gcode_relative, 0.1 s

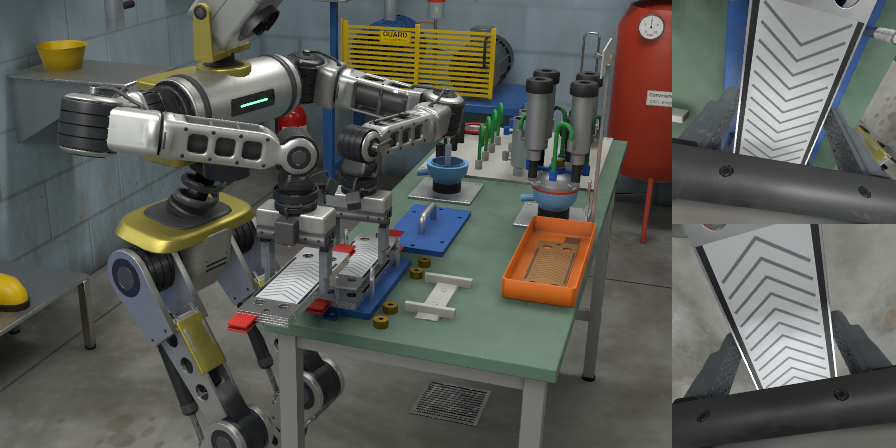R 419 -251 117, -1 0 -100, 96 28 -1, 80. L 341 19 51, 0 0 -100, -96 -28 0, 79. Base. Camera 1244 -1232 708, -57 74 -36, 80 61 0

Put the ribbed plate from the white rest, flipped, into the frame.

T1 G91 G1 X0.0 Y0.0 Z0.0 A0.0 B0.0 C0.0 S69.5
T2 G91 G1 X0.4 Y0.1 Z-6.7 A0.0 B0.0 C0.0 S69.1
